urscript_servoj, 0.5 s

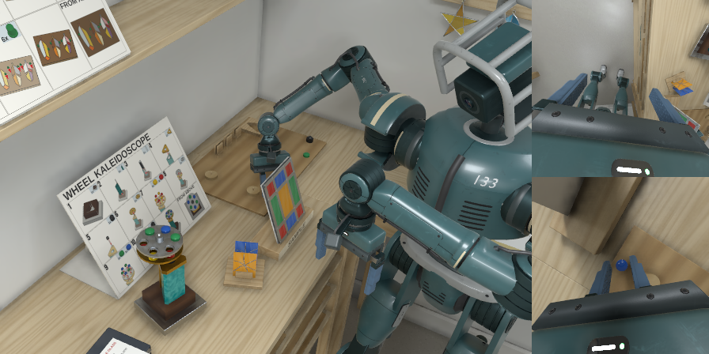R joints 84 132 -124 100 111 -56 -108, 77 -548 38, 15 30 -94, 88 -47 -1, 33. L joints 103 9 -81 87 -78 101 -99, 415 -31 339, 0 0 -100, 0 -100 0, 110. Torso joints 456. Base. Camera 1119 415 1145, -58 -55 -60, -72 69 6
servoj([1.4638, 2.3013, -2.1595, 1.7518, 1.9400, -0.9731, -1.8855]) # right
rq_move(179) # right
servoj([1.7951, 0.1494, -1.4103, 1.5271, -1.3538, 1.7699, -1.7247]) # left
rq_move(0) # left
set_torso([0.456])
set_base([0.000, 0.000, 0.0000])

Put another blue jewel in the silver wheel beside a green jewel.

servoj([1.4877, 2.2874, -2.2021, 1.7313, 1.9377, -0.9471, -1.8939]) # right
set_base([0.000, 0.000, -0.0002])
